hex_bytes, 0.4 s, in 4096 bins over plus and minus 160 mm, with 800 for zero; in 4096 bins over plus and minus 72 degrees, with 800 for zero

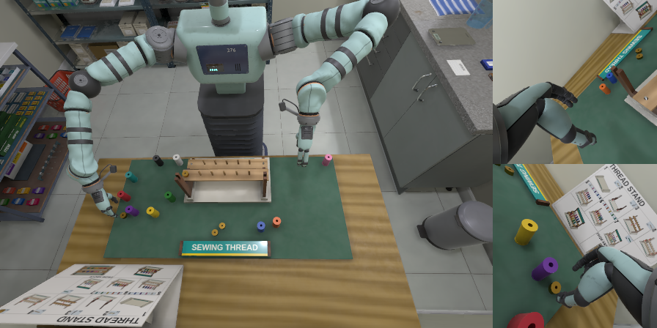R -556 827 264, 1 100 1, 29 0 -96, 30, tips 13 10 104, 13 69 105, 5 36 62. L 144 646 383, 0 100 0, 2 0 100, 61, tips 13 -3 105, 18 -76 105, 4 -76 105. Base. Camera 913, -5 88 48, 100 5 0

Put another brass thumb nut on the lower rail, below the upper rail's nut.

79B82B92880480382F9E78008008008008008008008008008008008008008008003C7800800800800800800800800800800800800
